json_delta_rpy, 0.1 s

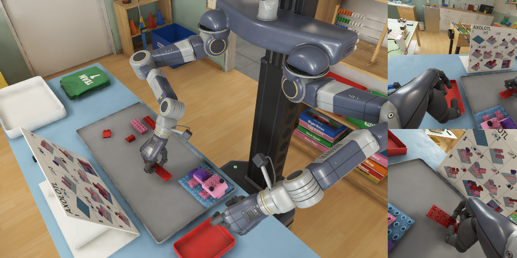R 515 -35 820, 0 0 -100, 99 10 0, 7, tips 17 31 107, 18 62 108, 6 44 63, -10 40 58, -21 40 52. L 513 304 950, -4 -68 -73, -99 -5 10, 15, tips 17 -26 107, 17 -67 108, 6 -44 74, -10 -40 66, -22 -39 59. Base. Camera 831 625 1649, -45 -60 -67, -78 63 -4

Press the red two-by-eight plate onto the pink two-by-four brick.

{"right": {"position": {"x": -4.0, "y": 8.3, "z": 4.3}, "rotation": {"roll": 0.3, "pitch": -0.4, "yaw": 3.4}, "grip": 0.00}, "left": {"grip": 0.16}}
